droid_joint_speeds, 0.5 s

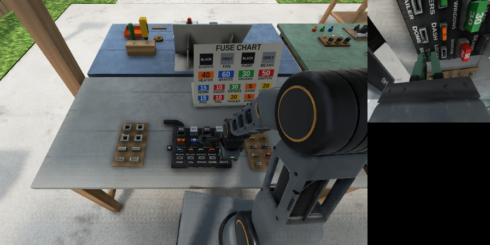R joints -12 14 142 -1 24 -86, 338 57 65, 1 0 -100, 99 14 1, 14. Torso joints 534. Base. Head 8 54. Camera 13 177 703, 58 8 -81, 14 -99 0

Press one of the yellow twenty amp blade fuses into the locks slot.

[0.39, 0.11, -0.33, 0.01, 0.22, -0.40, 0.85, 0.000, 0.000, 0.000, 0.000, 0.00, 0.00]
